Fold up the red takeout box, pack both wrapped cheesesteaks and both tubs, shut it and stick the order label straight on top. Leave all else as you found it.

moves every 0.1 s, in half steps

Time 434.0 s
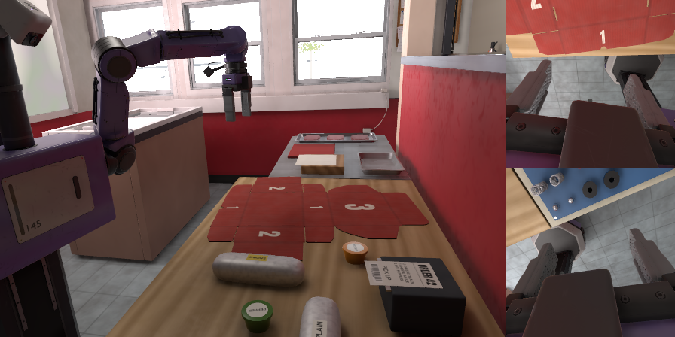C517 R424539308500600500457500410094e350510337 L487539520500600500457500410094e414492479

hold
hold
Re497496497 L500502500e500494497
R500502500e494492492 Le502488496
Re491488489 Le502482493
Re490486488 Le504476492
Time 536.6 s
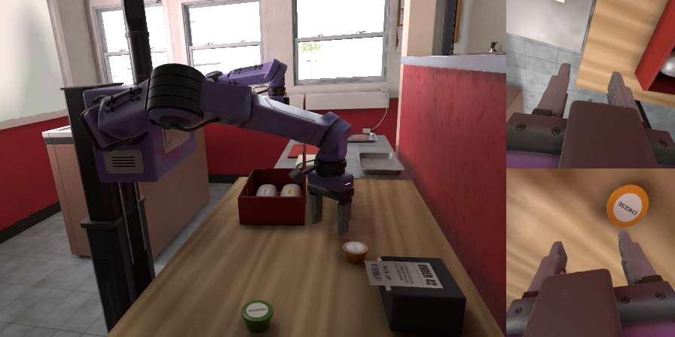C517 R541593435499600500556501417067e467510402 L520562584500600500485500401050e458516640

R602528450499562498500e555536556
R564518470499538496500
hold
hold
hold
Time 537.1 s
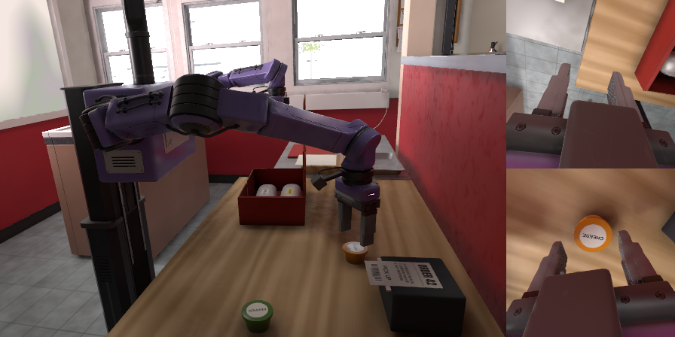C517 R552596430501600500536500407067e474515409 L520562584500600500485500401050e458516640

R500502500500500500500
hold
hold
R499524498500500500508
R497548497
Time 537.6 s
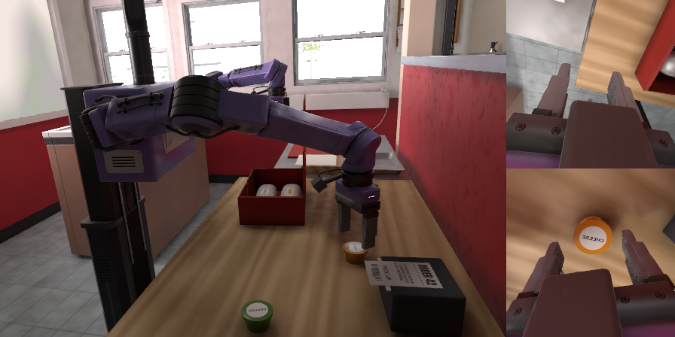C517 R552599430500600500536500407075e475516409 L520562584500600500485500401050e458516640

R497560497
R500550500
R501530502
hold
hold
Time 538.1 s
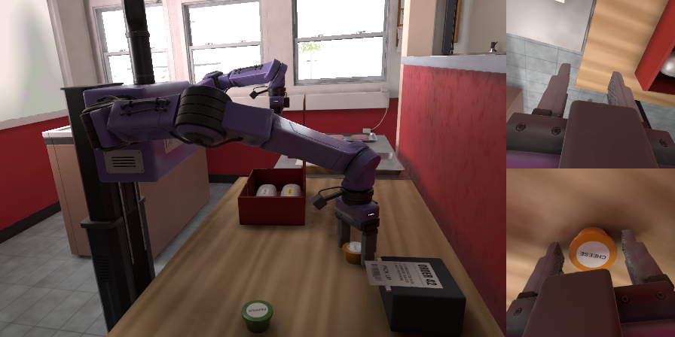C517 R552607430500600500536500407075e476520410 L520562584500600500485500401050e458516640

hold
hold
R500500500500500500497
hold
R499500498500500500497
hold
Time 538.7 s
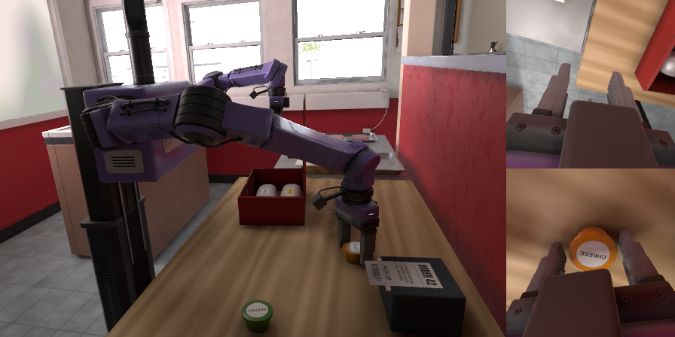C517 R552607430500600500536500407070e476520410 L520562584500600500485500401050e458516640

R500500500500500500497
hold
R500500500500500500497
hold
R499500498500500500497
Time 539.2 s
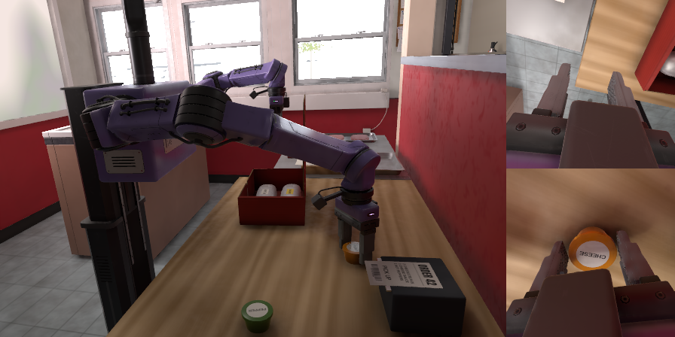C517 R552607429500600500536500407064e476520410 L520562584500600500485500401050e458516640

hold
R500500500500500500497
hold
R500500500500500500497
hold
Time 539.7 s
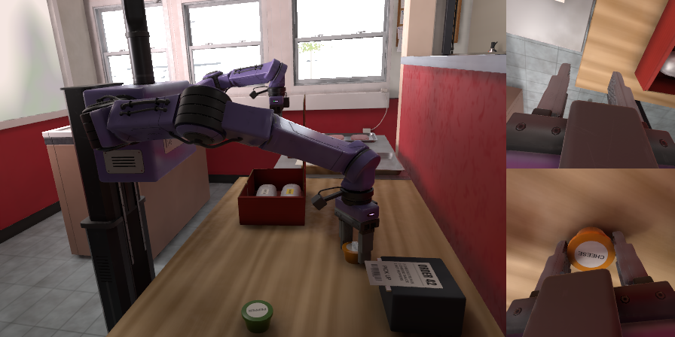C517 R552607429500600500536500407055e476520410 L520562584500600500485500401050e458516640

R500500500500500500497
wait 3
R498474501
R498446501e489476491
R500414500e484464487
R498400501
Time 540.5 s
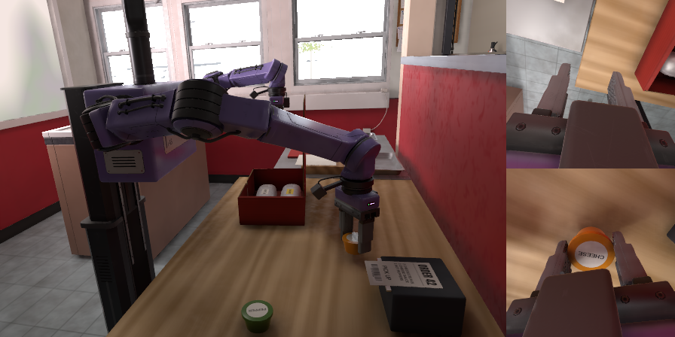C517 R552599429500600500536500407054e475516409 L520562584500600500485500401050e458516640

R492392506
R488398513
R489430512
hold
hold
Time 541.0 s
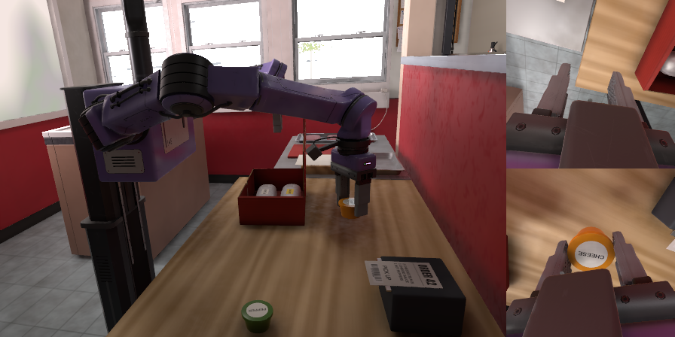C517 R550580431501600500536500407054e471506408 L520562584500600500485500401050e458516640

hold
hold
B499500500
B490500500
B475500500
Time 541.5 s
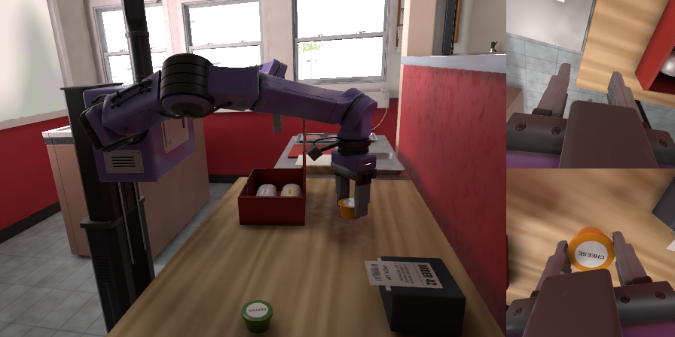C517 R549581431500600500536500407054e470507408 L520563584500600500485500401050e456516640

B462500500
B459500500
B467500500
B482500500
hold
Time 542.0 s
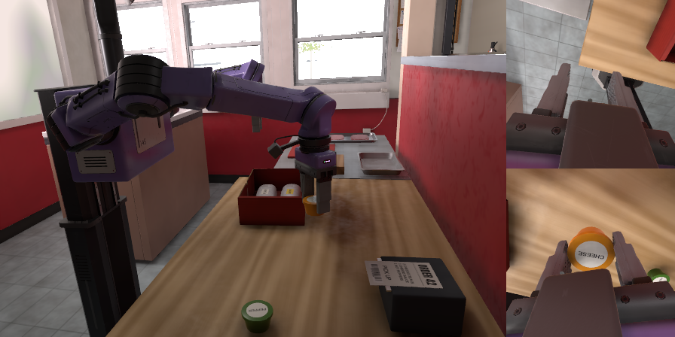C517 R530579435501600500536500407054e453507411 L500561587501600500485500401050e440517643

hold
R506504498
hold
hold
hold
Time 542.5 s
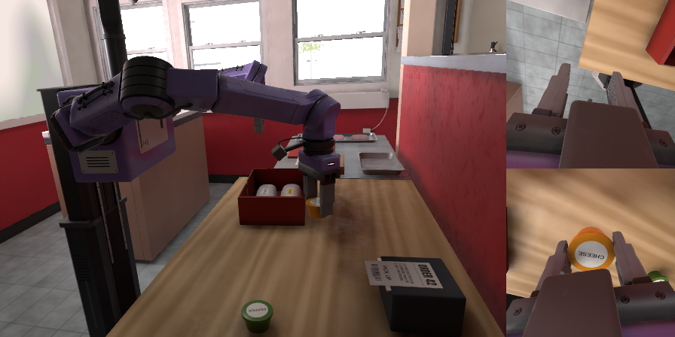C517 R532580434501600500536500407054e453507411 L502562587500600500485500401050e440516643

hold
R465502527
R423500558
R395498581500500500500e456464469
R395498586
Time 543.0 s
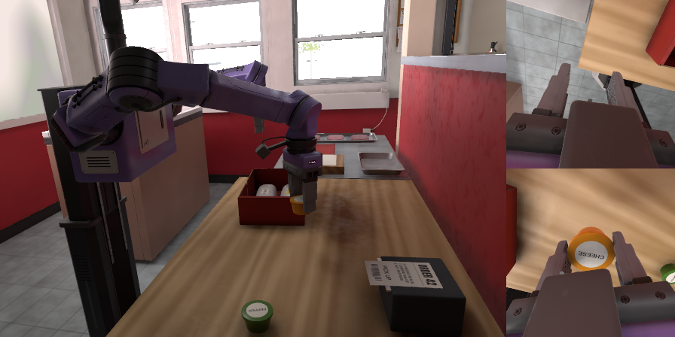C517 R521580442501600500536500407054e448502407 L502562587500600500485500401050e440516643

R414500597
R439500607
R468500617500500503500e530480548
R493500621e547490565
R508500624e555496577
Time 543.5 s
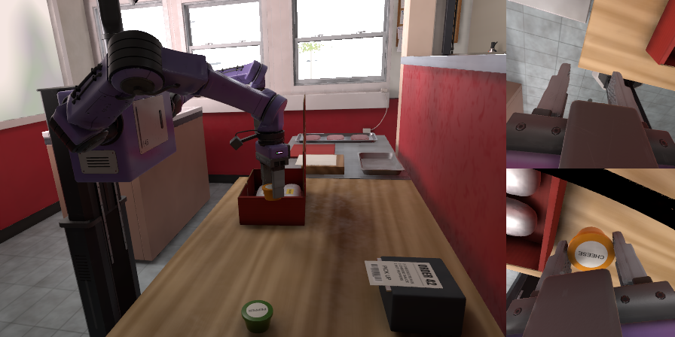C517 R508580467500600499536499407054e450496414 L502562587500600500485500401050e440516643

R515500623e551496585
R517500622e548502588
R518500621
R518498621
R520498622
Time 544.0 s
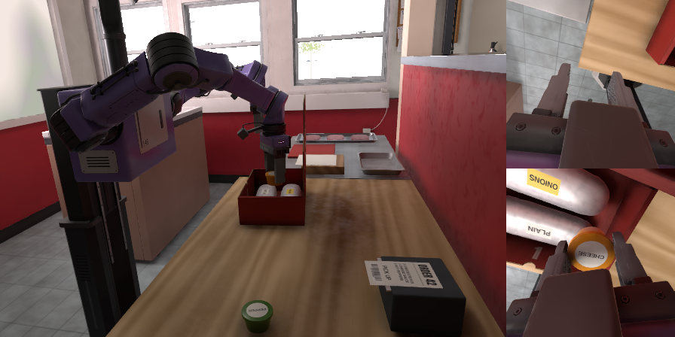C517 R512580495499600499536500407054e461496435 L502562587500600500485500401050e440516643

R520500622e529524599
R518502621e526532599
R517512609
R514526591
R510552555
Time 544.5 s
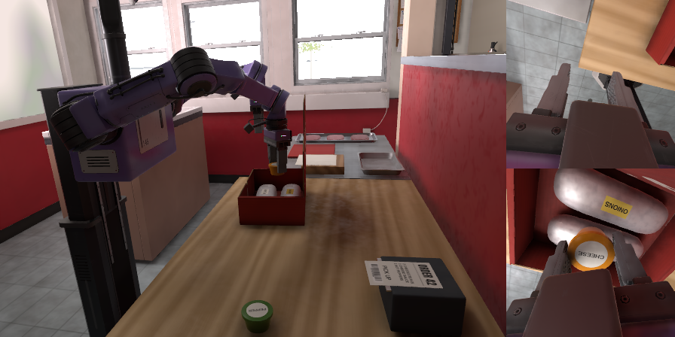C517 R515582521499600499536500407054e466503458 L502562587500600500485500401050e440516643

R507570523
R503568503
R502552499e508532501
R502528499e506522498
Re502510496
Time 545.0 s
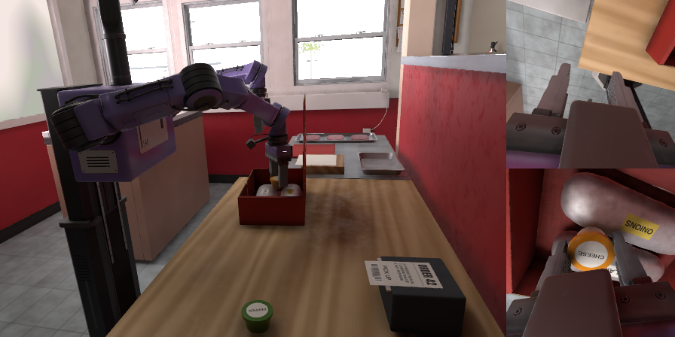C517 R516595525499600500536500407054e468511462 L503562587500600500485500401050e440516643

hold
hold
hold
hold
R499500498500500500516
hold
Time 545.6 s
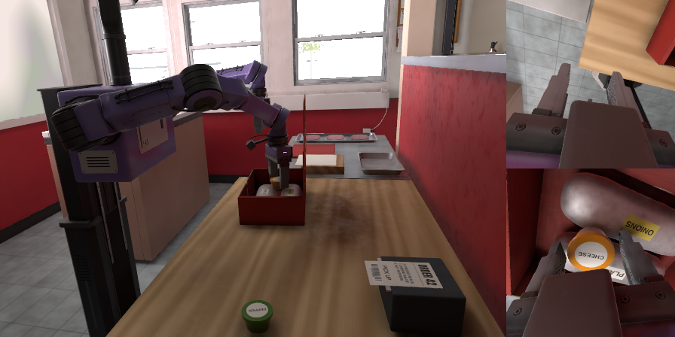C517 R516596525500600500536500407070e468511462 L502562587500600500485500401050e440516643

hold
R500500500
R499494498
R499460493
R498426479
R492428441
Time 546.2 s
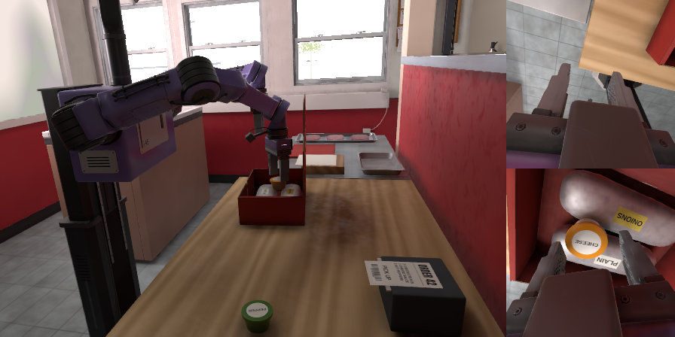C517 R516587522500600500536500407070e467507460 L503562587500600500485500401050e440516643

R484452404e483452409
R481480375e479464389
R480494365e474474386
R479500363e467478389
R478502366e462486393
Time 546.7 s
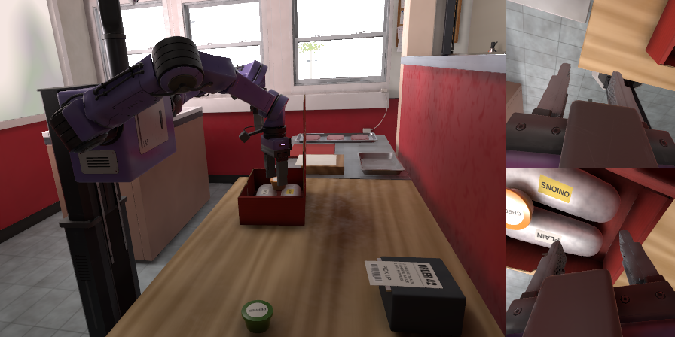C517 R512583493500600500536500407070e462498436 L503562587500600500485500401050e440517643

R480502368e456492398
R480506368e453500404
R480510368e449504409
R479514371e446510415
R479516373e446516420
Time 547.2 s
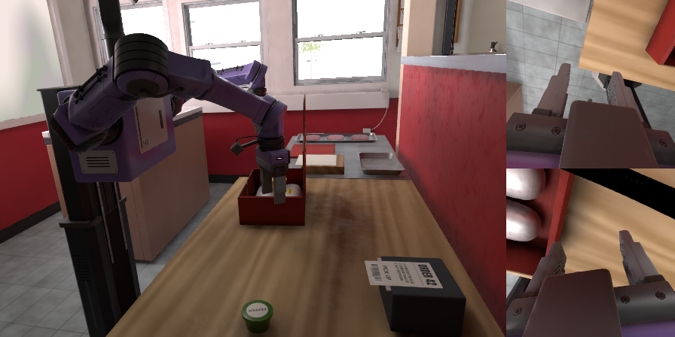C517 R508585463500600501536500407070e451497413 L502562587500600500485500401050e440516643

R479518376e442518426
R479518376e442522431
R479520376e440526435
R481520375e440528441
R480518378e440530448
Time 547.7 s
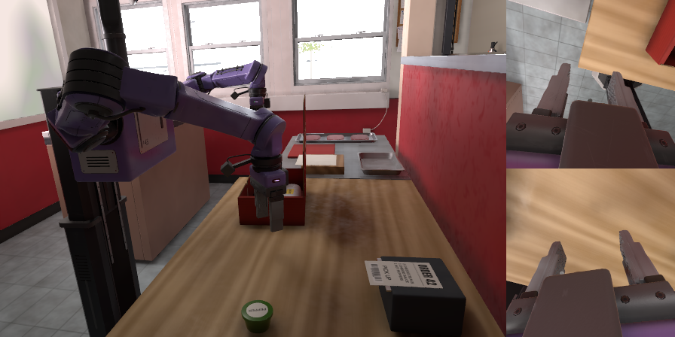C517 R504589434500600500536500407070e437503397 L502562587500600500485500401050e440516643

R482518379e440530454
R480518378e442532460
R480518378e445530466
R480518378e449530470
R480518378e455532475
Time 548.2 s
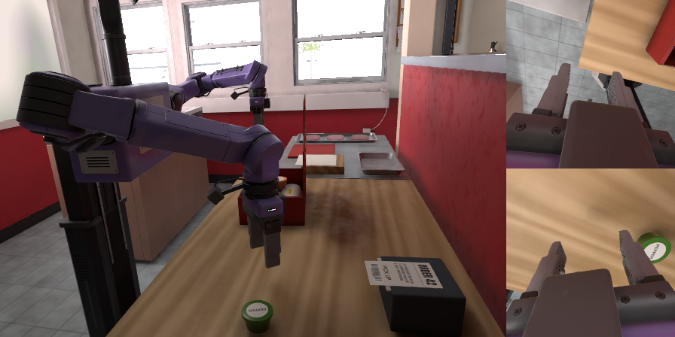C517 R500593406500600500536500407070e424510387 L502562587500600500485500401050e440517643

R480518378
R482518379
R482516386
R488512424
R494504465
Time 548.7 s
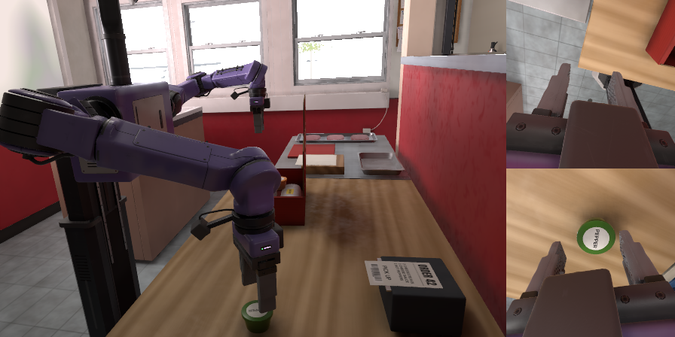C517 R496597382500600500536501407070e417516384 L502562587500600500485500401050e440516643

R499500493
hold
hold
R499524498500500500506
R496548495
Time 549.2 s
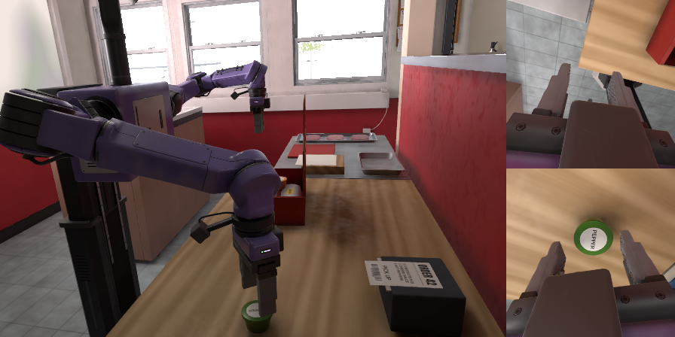C517 R496599381499600500536500407076e417516384 L502562587500600500485500401050e440516643

R496560495
R497550497
R500530500
hold
hold
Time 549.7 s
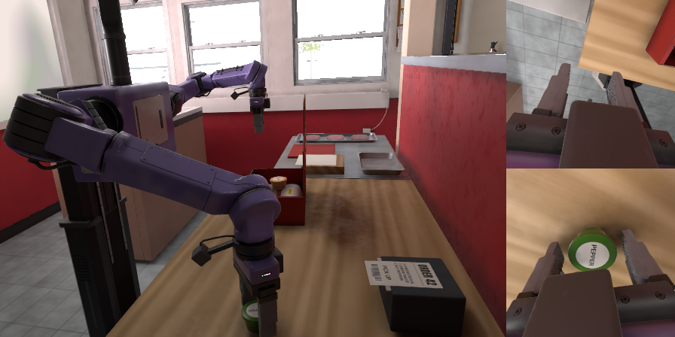C517 R496607381500600500536500407076e419518384 L502562587500600500485500401050e440516643

hold
R500500500500500500497
hold
R500500500500500500497
hold
R500500500500500500497
